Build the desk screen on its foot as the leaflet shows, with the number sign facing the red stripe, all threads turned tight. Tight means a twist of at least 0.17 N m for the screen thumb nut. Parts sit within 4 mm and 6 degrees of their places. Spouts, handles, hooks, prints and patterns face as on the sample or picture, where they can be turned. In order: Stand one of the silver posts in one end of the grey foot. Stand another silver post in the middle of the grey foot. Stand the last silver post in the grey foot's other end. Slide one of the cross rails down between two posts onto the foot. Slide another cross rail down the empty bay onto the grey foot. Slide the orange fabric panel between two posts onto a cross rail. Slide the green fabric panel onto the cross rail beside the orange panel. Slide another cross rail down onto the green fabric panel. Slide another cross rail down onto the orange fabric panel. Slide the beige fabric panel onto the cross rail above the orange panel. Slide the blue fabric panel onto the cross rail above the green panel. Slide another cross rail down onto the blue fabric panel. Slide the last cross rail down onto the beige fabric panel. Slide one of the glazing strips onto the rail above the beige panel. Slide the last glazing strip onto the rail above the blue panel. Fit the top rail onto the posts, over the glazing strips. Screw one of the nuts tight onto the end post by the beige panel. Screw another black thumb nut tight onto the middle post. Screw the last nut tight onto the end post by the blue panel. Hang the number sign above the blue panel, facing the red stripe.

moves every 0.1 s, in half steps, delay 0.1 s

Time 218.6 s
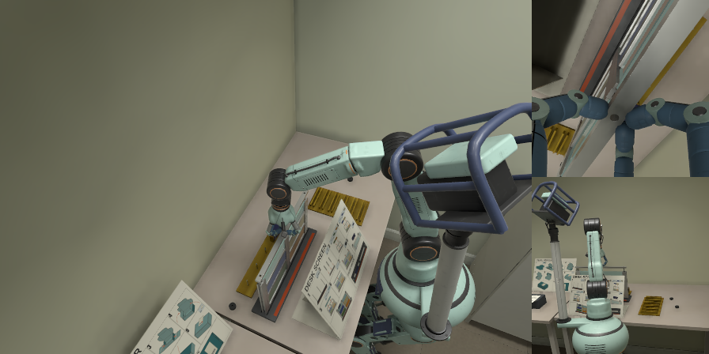C546 R500751425500600500410500544014t500480632i508509629m492509629e579657414

R500510500
R500508500
R500504500
hold
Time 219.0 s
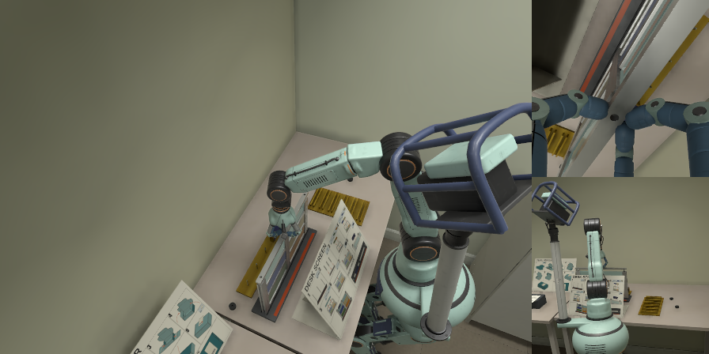C546 R500753425500600500410500544014t500480632i508509629m492509629e579657414

hold
R500508500502500501500
R500516500
R500520500
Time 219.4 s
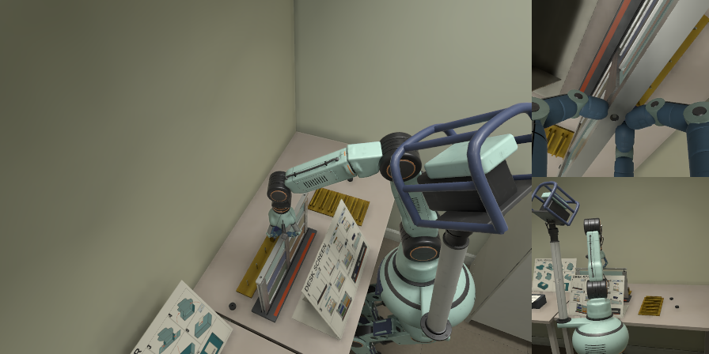C546 R500754425499600501410499544014t500480632i508509629m492509629e579657414

R500518500502500501500
R500510500
R500504500
Rt500510494i498493497m503493495
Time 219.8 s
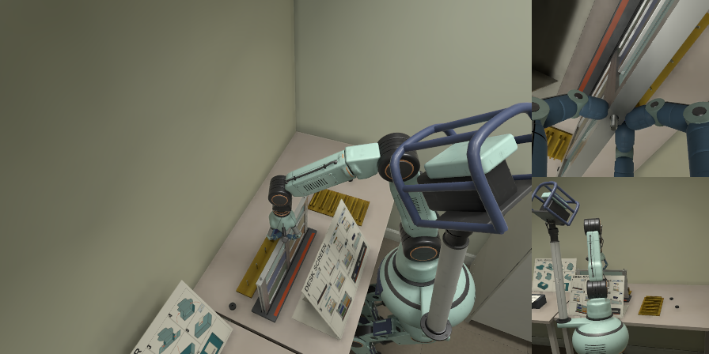C546 R500757425499600502410498544014t500480632i508509628m492509629e578658414

hold
R500500500
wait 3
Rt500508495i498496498m503495496
Rt500504498i499498499m501497498
R500502500t500499500i501500500m499500500
Rt500497500i503501500m497501500
Rt500495500i505502500m496502500
Rt500488500i515506502m485506502
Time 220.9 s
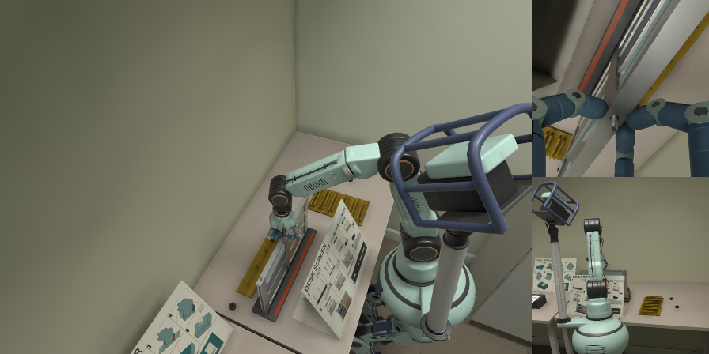C546 R500758425499600502410498544017t500478632i509510628m491510629e578658414

Rt500491500i515505503m484505503
Rt500496500i512503503
Ri506501502m494501502
Ri503500502
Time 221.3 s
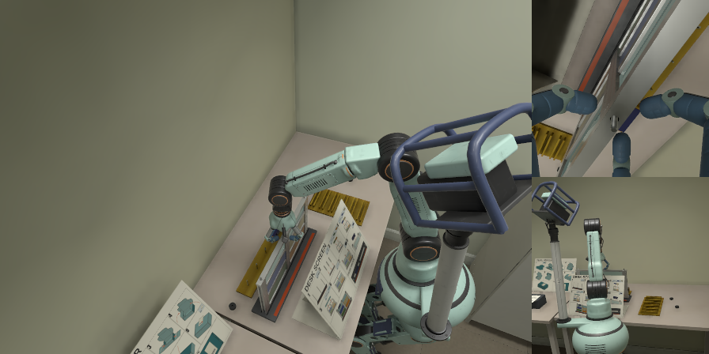C546 R500758425499600502410498544043t500469632i524515631m475515631e578658414

R500498500m499500501
R500486503
R501470506
R505452523500492500500
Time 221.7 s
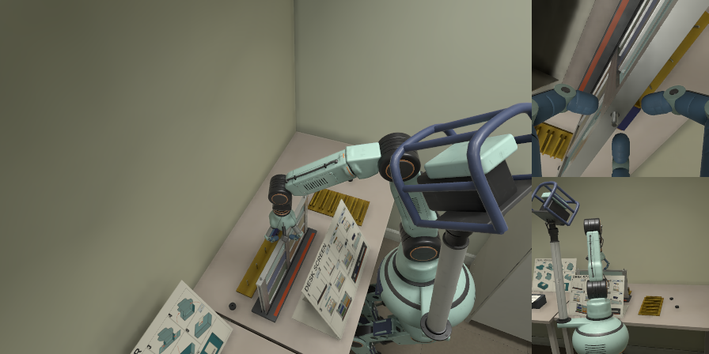C546 R500756425499600502410498544044t500470632i526515632m475515632e578657414

R513442547500482500500
R520454571500474500500
R526474587498470499500
R527488596500466497500
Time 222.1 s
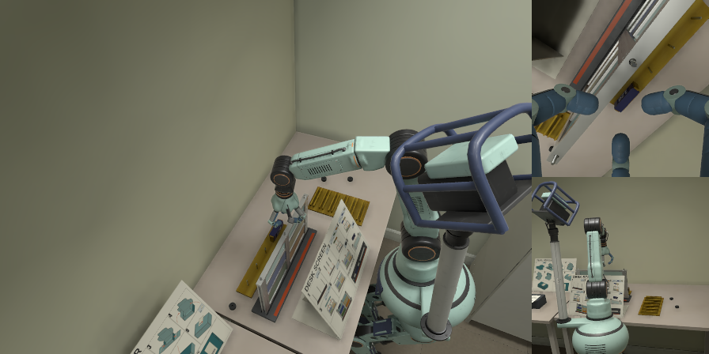C546 R504745440498600501404498527044t500470632i526515633m475515632e584656416

R528496601501464498500
R533502602501466498500
R537508600501468498500
R539516600501470498500
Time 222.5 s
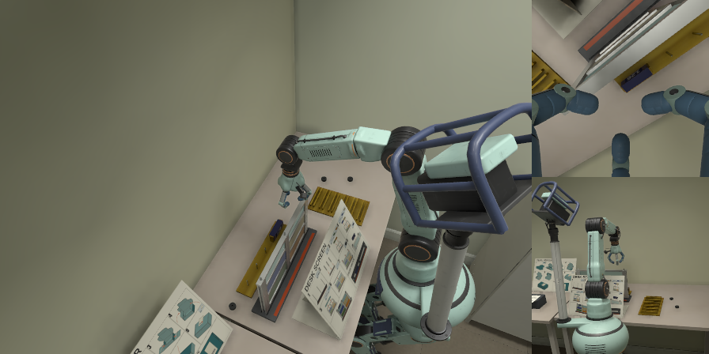C546 R511745461499600500400499502044t500470632i526515633m475515632e583656420

R541522598503474500500
R542526596502476501500
R543526592500476500500
R544530593501478498500
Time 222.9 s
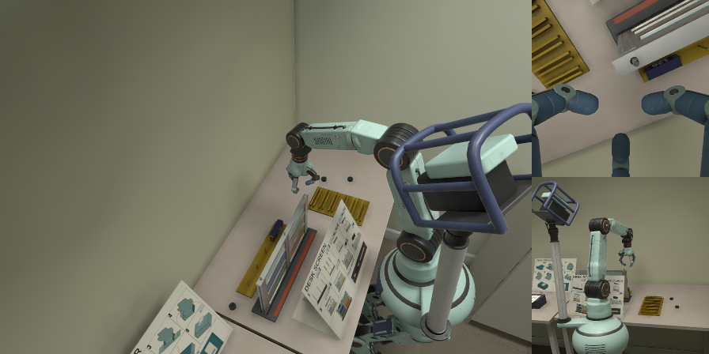C546 R521750482498600500402498483044t500470632i526515633m475515632e580658427

R545534591503480500500
R545536591503480500500
R545536589501480498500
R546538590501480498500
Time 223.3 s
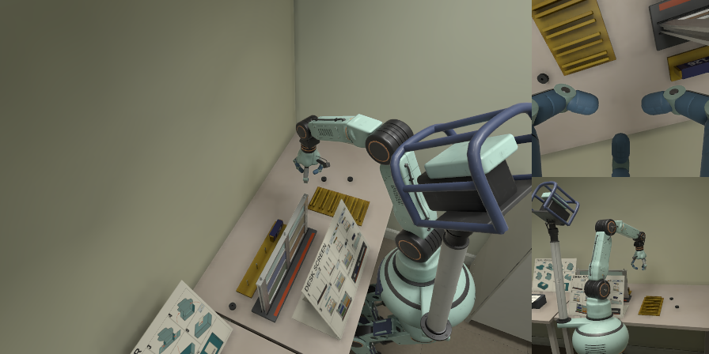C546 R530757502499600500405499468044t500470632i526515633m475515632e578662437

R546538590503480500500
R545538589502482501500
R545538589500482500500
R544542586501480498500
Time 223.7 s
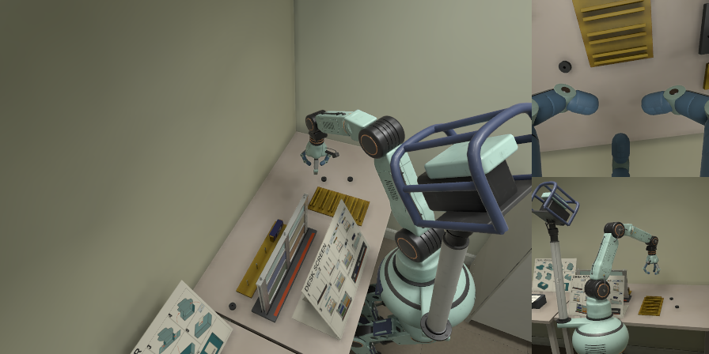C546 R541766522499600500411499454044t500470632i526515633m475515632e577669451

R544550583503478500500
R540560575503476500500
R536568567500474500500
R528578554500472500500
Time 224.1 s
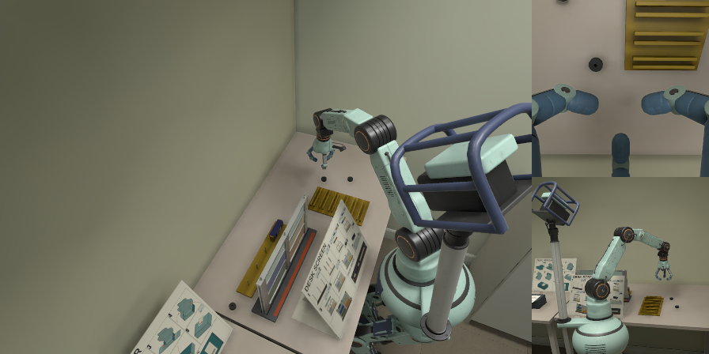C546 R550778539499600500421499439044t500470632i526515633m475515632e577679465

R522584545503472500500
R515588530503472500500
R510590517502472501500
R504574508502478501500
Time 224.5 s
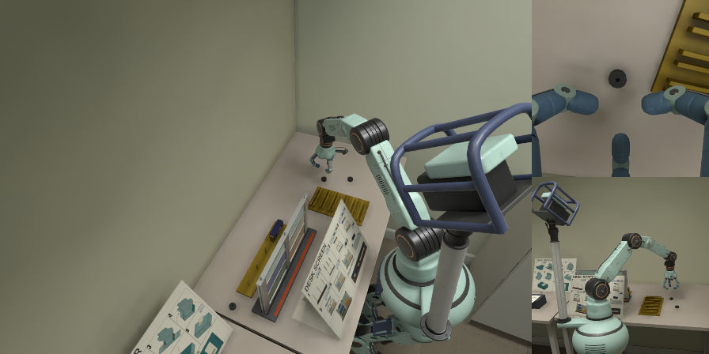C546 R553797546499600500436500423044t500470632i526515633m474515632e576690475

R502554501501486498500
R498528499501492498500
hold
R500500500
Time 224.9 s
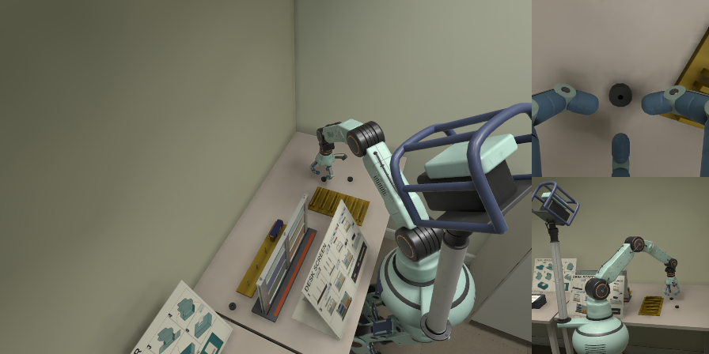C546 R553805546500600501442500419044t500470632i526515633m474515632e575694477

hold
R500500500t500502500i498499500m502498500
R500512500t500503500
R500528500
R500538500t500503500i497498499m503498499
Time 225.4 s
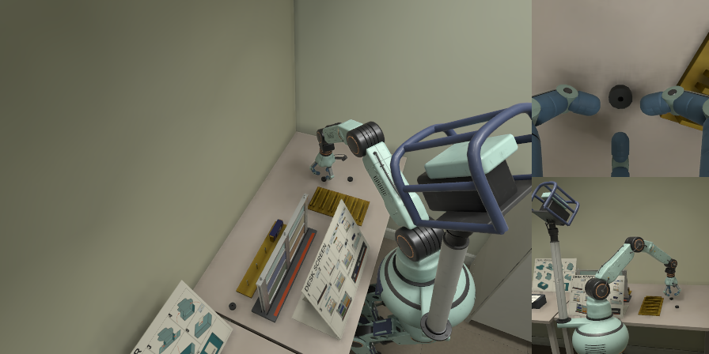C546 R553808546500600501441501419039t500472632i524514632m476514632e574696478

R500538500t500501500i499500500m501500500
R500536500
R500532500m499501501
R500520500
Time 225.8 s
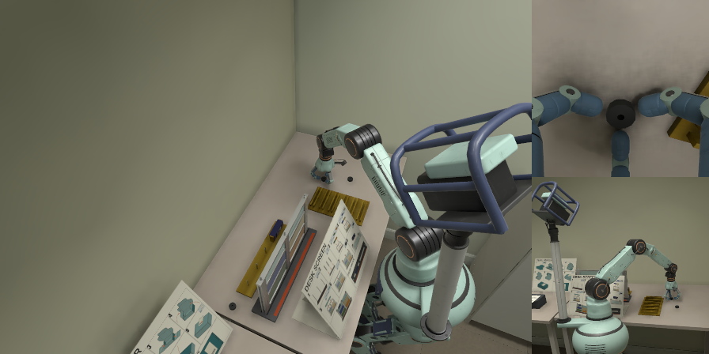C546 R553815547500600501441500419037t500473632i523514632m477513632e573700481

R500508500
hold
Ri501500501
Rt500503501i498498501m502498501
Rt500505501i497498501m503498501
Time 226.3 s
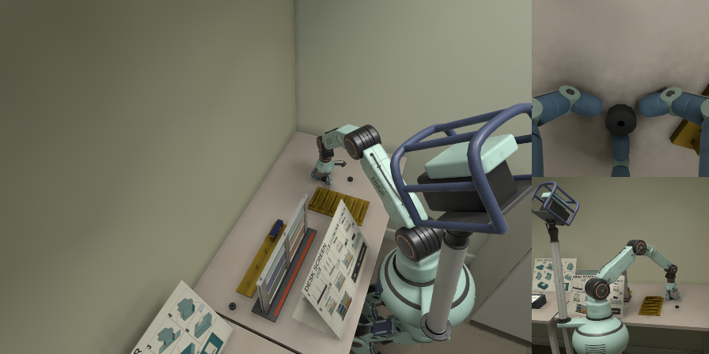C546 R553816547500600501441501419037t500474632i523513632m477513632e573700481

Ri496498501m504498501
Rt500504500i496498500m504498500
Rt500503500i496498500m504498500
Ri496497500m504497500
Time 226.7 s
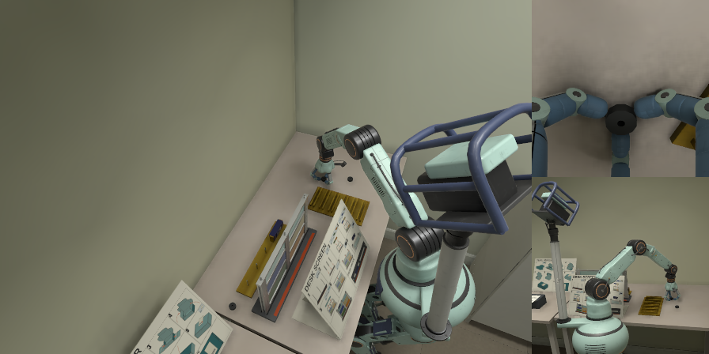C546 R553816547500600501441501419026t500479632i518511632m482511632e573700481

Rt500503500i496498500m504498500
Rt500499500i499499500m501499500
Rt500503498i495497497m505497497
Rt500506496i491495494m509495494
Rt500508496i489494493m511494493
Rt500507496
